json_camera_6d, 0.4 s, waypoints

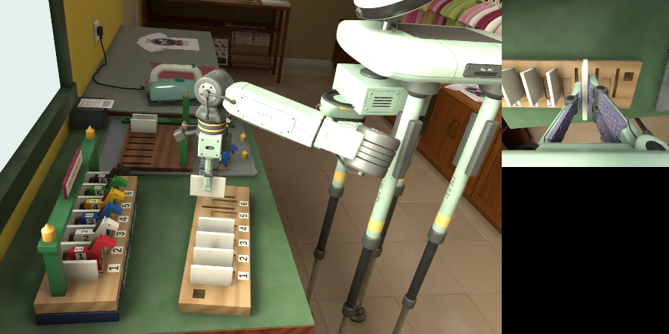R -106 39 1023, -11 86 50, -2 -51 86, 6. Base. Camera 1524, 10 -86 -50
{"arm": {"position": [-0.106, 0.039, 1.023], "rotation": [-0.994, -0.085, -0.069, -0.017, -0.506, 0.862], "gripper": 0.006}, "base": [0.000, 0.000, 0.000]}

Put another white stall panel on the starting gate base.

{"arm": {"position": [-0.078, 0.076, 1.018], "rotation": [-0.994, -0.083, -0.066, -0.015, -0.508, 0.861], "gripper": 0.000}, "base": [0.000, 0.000, 0.000]}
